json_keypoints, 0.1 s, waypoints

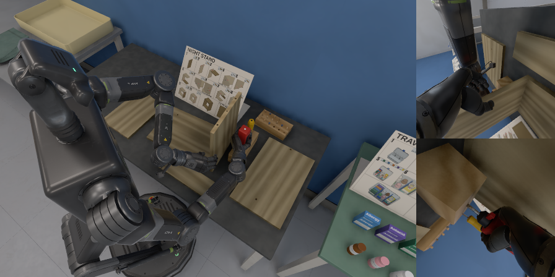R 609 -13 147, 98 21 -4, -22 97 -8, 0, tips 16 41 118, 22 53 121, 4 42 118, -11 48 119, -31 62 110. L 371 -33 168, 77 37 -52, -35 92 14, 34, tips 15 -22 124, 21 -72 126, 4 -72 125, -13 -72 121, -27 -74 109. Base. Camera 122 -471 1050, 28 49 -83, 87 -50 0
{"right": {"points": [492.3, -38.1, 151.7, 611.6, -22.3, 147.6, 607.3, -2.9, 146.0], "thumb": [15.6, 41.0, 118.4], "index": [22.2, 53.2, 120.6], "middle": [4.2, 42.4, 118.4], "ring": [-11.5, 47.6, 118.9], "little": [-30.9, 61.8, 109.7]}, "left": {"points": [279.0, -78.0, 230.8, 361.4, -8.3, 171.8, 380.5, -58.3, 164.2], "thumb": [15.0, -22.5, 124.3], "index": [21.1, -71.7, 125.6], "middle": [4.1, -71.5, 125.3], "ring": [-13.1, -71.8, 121.3], "little": [-27.5, -73.8, 109.2]}, "base": [0.0, 0.0, 0.000]}

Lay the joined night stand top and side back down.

{"right": {"points": [491.6, -34.9, 147.3, 611.5, -24.2, 143.1, 608.0, -4.6, 141.5], "thumb": [17.0, 73.9, 99.5], "index": [19.3, 35.3, 112.7], "middle": [4.4, 40.2, 117.1], "ring": [-11.9, 49.1, 120.1], "little": [-30.1, 56.4, 108.8]}, "left": {"points": [278.1, -78.1, 231.1, 360.6, -8.4, 172.1, 379.7, -58.3, 164.6], "thumb": [14.9, -22.6, 124.3], "index": [21.0, -71.6, 125.6], "middle": [3.6, -71.6, 125.5], "ring": [-13.1, -71.9, 121.2], "little": [-27.3, -73.4, 109.2]}, "base": [-0.1, 0.1, 0.000]}
